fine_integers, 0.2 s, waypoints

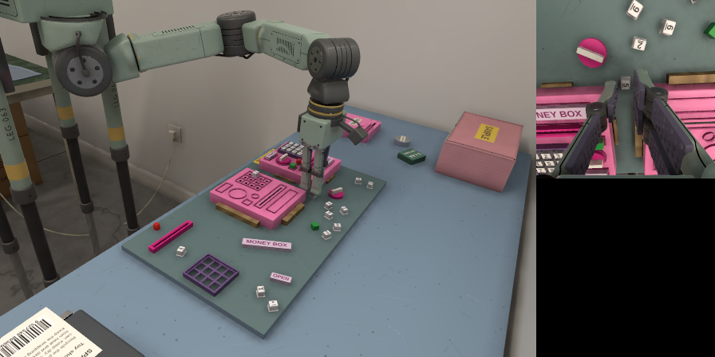R 745 139 49, 0 0 -100, -5 -100 0, 17. Base. Camera 1010 -476 451, -45 73 -52, 83 55 6
74516,13926,4949,31398,-842,6,1704,0,0,0

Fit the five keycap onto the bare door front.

74516,13926,3750,31401,-801,39,1702,3,-3,0
